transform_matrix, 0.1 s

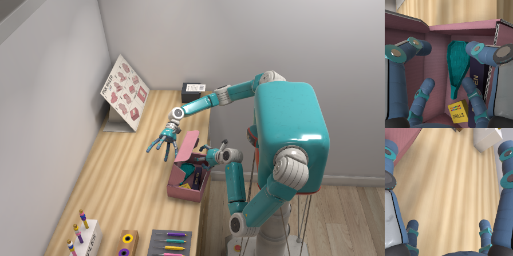R 551 -84 972, 26 87 -41, 96 -28 1, 126, tips 0 -74 122, 73 0 123, 0 73 123, -73 0 123. L 359 -74 956, 64 -53 -56, -76 -56 -33, 57, tips 0 34 123, 35 0 123, 0 -36 123, -34 0 123. Base. Camera 268 1186 2196, 8 -76 -64, -100 -6 -5
right matrix: 0.104 0.959 0.263 0.551 0.394 -0.283 0.875 -0.084 0.913 0.013 -0.407 0.972; gripper: 0.126; thumb: 0.000 -0.074 0.122; index: 0.073 0.000 0.123; middle: 0.000 0.073 0.123; ring: -0.073 0.000 0.123
left matrix: 0.140 -0.759 0.636 0.359 -0.635 -0.562 -0.531 -0.074 0.760 -0.329 -0.561 0.956; gripper: 0.057; thumb: 0.000 0.034 0.123; index: 0.035 0.000 0.123; middle: 0.000 -0.036 0.123; ring: -0.034 0.000 0.123
base: 0.000 0.000 0.000

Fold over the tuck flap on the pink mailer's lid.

right matrix: 0.063 0.963 0.263 0.548 0.405 -0.265 0.875 -0.083 0.912 0.052 -0.407 0.972; thumb: 0.000 -0.074 0.123
left matrix: 0.165 -0.767 0.621 0.355 -0.636 -0.564 -0.527 -0.074 0.754 -0.307 -0.580 0.948; gripper: 0.056; middle: 0.000 -0.035 0.123; ring: -0.035 0.000 0.123
